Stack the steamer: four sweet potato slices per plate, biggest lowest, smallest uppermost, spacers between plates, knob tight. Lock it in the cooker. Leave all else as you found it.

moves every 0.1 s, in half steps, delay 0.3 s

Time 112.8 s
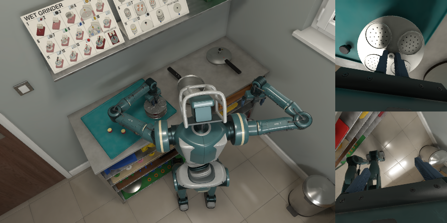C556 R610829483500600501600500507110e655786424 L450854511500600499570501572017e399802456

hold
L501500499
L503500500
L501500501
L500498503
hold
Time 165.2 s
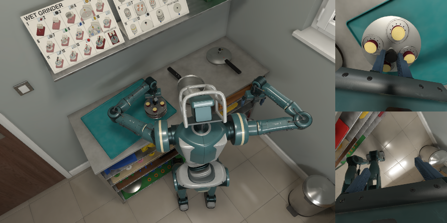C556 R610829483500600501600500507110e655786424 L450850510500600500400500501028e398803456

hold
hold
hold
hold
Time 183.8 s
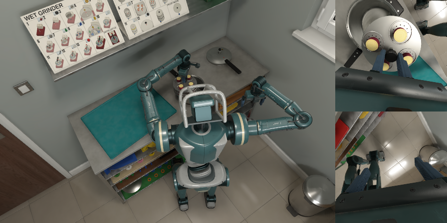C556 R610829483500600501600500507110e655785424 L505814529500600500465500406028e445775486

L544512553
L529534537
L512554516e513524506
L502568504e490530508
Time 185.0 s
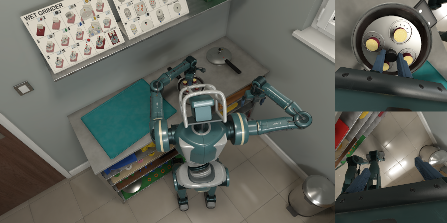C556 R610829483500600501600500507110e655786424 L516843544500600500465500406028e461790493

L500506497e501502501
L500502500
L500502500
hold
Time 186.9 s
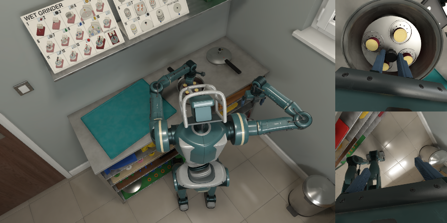C556 R610829483500600501600500507110e655786424 L516850544500600501465501406034e460793493

L500492500499500501500
L499478499
L500450500
L500428500
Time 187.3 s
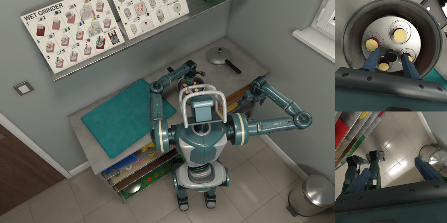C556 R610829483500600501600500507110e655786424 L516849544500600501465501406059e460793493

L500432500
L500452500
L500476500499500499500
L500490500
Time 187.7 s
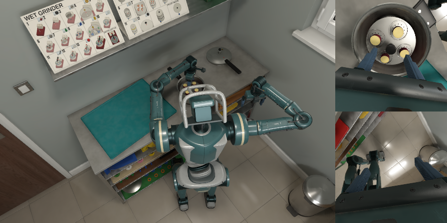C556 R610829483500600501600500507110e655786424 L516838543500600500465500406066e461789492

hold
hold
hold
hold
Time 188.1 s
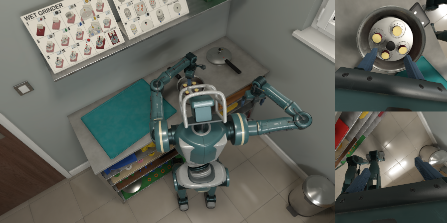C556 R610829483500600501600500507110e655786424 L516833543500600500465500406066e462786492

L501502501
hold
L501502501
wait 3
B501499498
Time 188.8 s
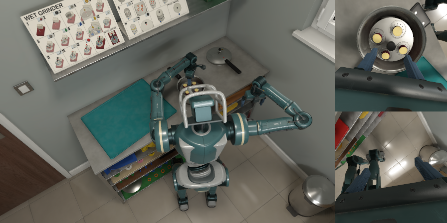C556 R610829483500600501600500507110e655786424 L516834544500600500465500406066e462786492

B505493490
B510486479
B516478467
B520472458
B523467452
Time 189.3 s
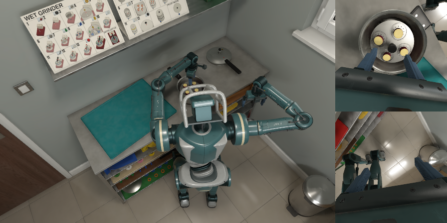C556 R613829483501600501600499505110e656786423 L519834545501600500463500407066e464786493

B523466450
B523466451
B522469454
B518474462
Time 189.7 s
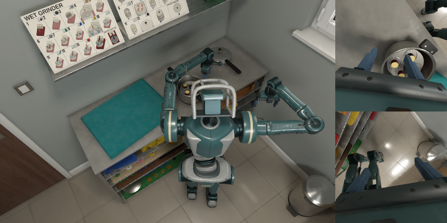C556 R634829480500600501600500493110e667786416 L549834554500600500452500412066e485786508

B514480470
B508488482
B505495491
B509494487
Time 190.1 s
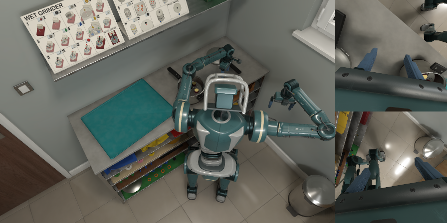C556 R652829476500600501598500481110e680786406 L577834558500600500442500418066e511786522

B520487471
B533478454
B542471441
B545468436
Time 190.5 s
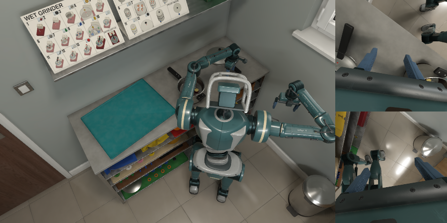C556 R658829473501600501597500477110e684786403 L587833559500600500438500421066e520786526

B543469439
B536474448
B526482462
B513491481
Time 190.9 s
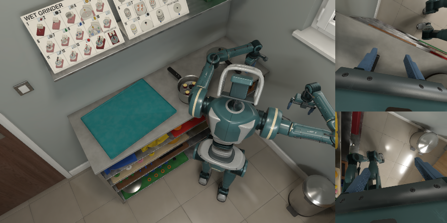C556 R680829469501600501592500462110e693786395 L623834565500600500427500432066e551786543

hold
hold
hold
hold
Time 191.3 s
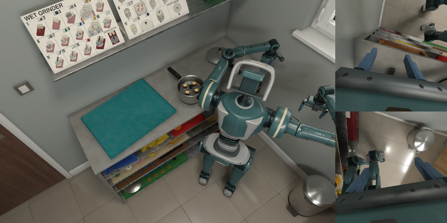C556 R695829463500600501587500451110e699786388 L650834565500600500419499441066e576786551

hold
hold
L496496504500494500500
L492494509500486500500
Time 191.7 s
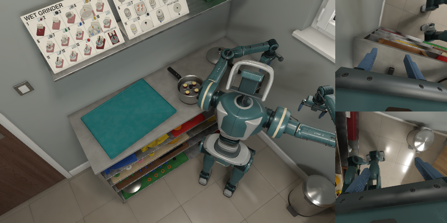C556 R694829463501600501587500451110e699786388 L648834565500600500419500441066e575786551

L487496515500476500500
L481498518500468500500
L480502522500462500500
L479502524500462500500
L477504522500462500500
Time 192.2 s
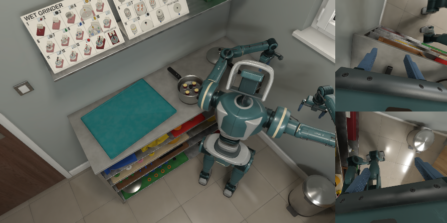C556 R694829463501600501587500451110e699786388 L647833567500600500426500433066e574786552

L477504522500462500500
L479506524500462500500e482496508
L480506522499462501500
L480504522499462501500
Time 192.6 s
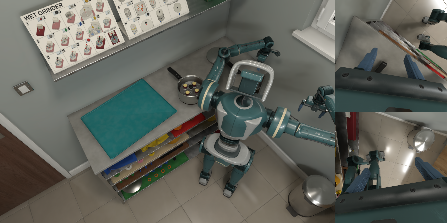C556 R694829463501600501587500451110e699786389 L642833571501600500447500415066e569786554

L478506521500462500500
L478506521501462501500
L479506524500462500500
L479506524500462500500
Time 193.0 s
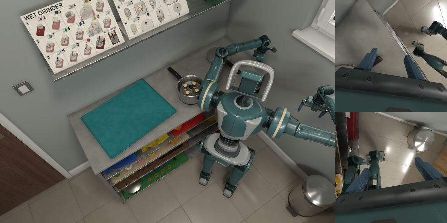C556 R694829463501600501587500451110e699786388 L638834576500600499473500404066e566786556

L479506524500464500500
L478506521500464500500e485494505
L480508522500462500500
L480506522500462500500
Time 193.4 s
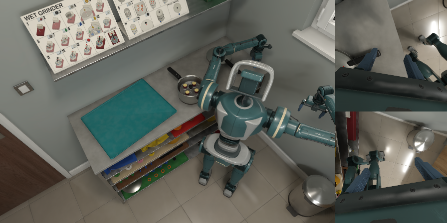C556 R694829463501600501587500451110e699786388 L633836581500600500501500400066e562787557

L479508524500462500500
L477508522500462500500
L477508522499462501500
L480508522499462501500
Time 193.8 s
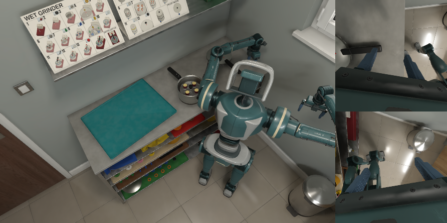C556 R694829463501600501587500451110e699786388 L629837586501600500528500404066e559787558

L480508522500462500500
L478508521501464501500
L477508522501464501500e487496502
L479508524500462500500
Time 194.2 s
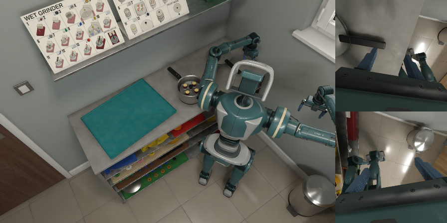C556 R694829463501600501587500451110e699786388 L624839590500600500554500416066e556788560

L480508522500462500500
L480510522500462500500
L480510522500462500500
L477508522500462500500
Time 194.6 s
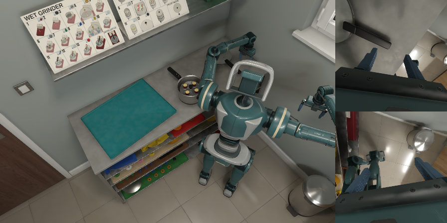C556 R694829463501600501587500451110e699786388 L620840595500600500575500433066e553788560

L477510522500462500500
L479510524500462500500
L480510522500462500500
L478510521500462500500e494500503
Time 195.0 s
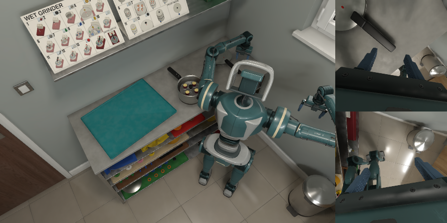C556 R694829463501600501587500451110e699786389 L615842600500600500590500457066e551789561

L477510522500462500500e493498502
L479510524500464500500
L480512522500462500500
L480514522500462500500
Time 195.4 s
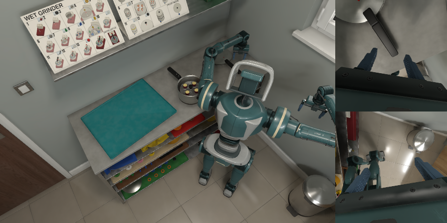C556 R694829463501600501587500451110e699786389 L611845605500600500599500484066e549790561

L478512521500462500500
L477514522500462500500
L479514524500464500500
L480518522500464500500
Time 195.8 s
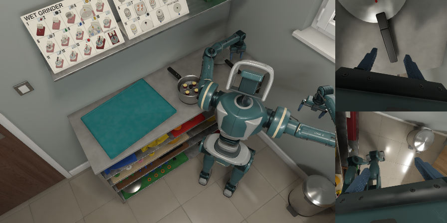C556 R694829463501600501587500451110e699786389 L606847609500600500599500512066e548791562

L481518521501464501500
L482518516501472501500
L488516511500482500500
L495512506
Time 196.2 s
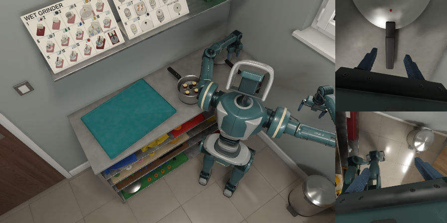C556 R694829463501600501587500451110e699786388 L602850614501600500592499539066e547794562

L500504503500498500500
hold
hold
hold
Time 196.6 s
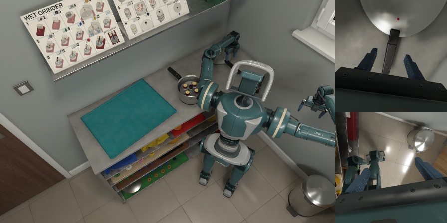C556 R694829463501600501587500451110e699786388 L599854617500600500585500552066e547796563

hold
L501508499
L501522499500498500500
L501542499e504512501
L503556497500496500500
L504562498
